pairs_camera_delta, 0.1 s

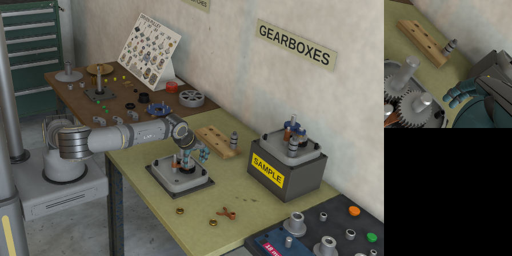R 7 116 1488, -11 82 56, 81 -25 52, 54, tips 13 6 105, 20 73 106, 5 73 105. Base. Camera 947, 6 -86 -51

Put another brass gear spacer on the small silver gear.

position x=+16 y=+41 z=-38 rotation rx=+4.7 ry=+5.0 rz=+7.1 grip=-1 thumb thumb_x=+0 thumb_y=+0 thumb_z=+0 index index_x=+0 index_y=+0 index_z=+0 middle middle_x=+0 middle_y=+0 middle_z=+0 | base forward=+0 left=+0 turn_left=+0.0
